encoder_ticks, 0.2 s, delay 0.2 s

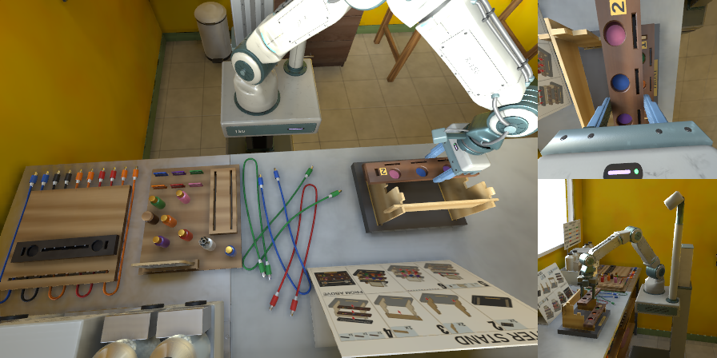R joints -56 35 -6 80 3 65 139, 417 459 178, 0 -1 -100, -100 0 0, 56. Torso joints 501. Base. Camera 669 1 740, -40 3 -92, 6 100 1
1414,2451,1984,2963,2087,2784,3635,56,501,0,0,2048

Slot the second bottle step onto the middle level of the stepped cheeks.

1401,2521,1987,2874,2091,2800,3653,46,501,0,0,2048
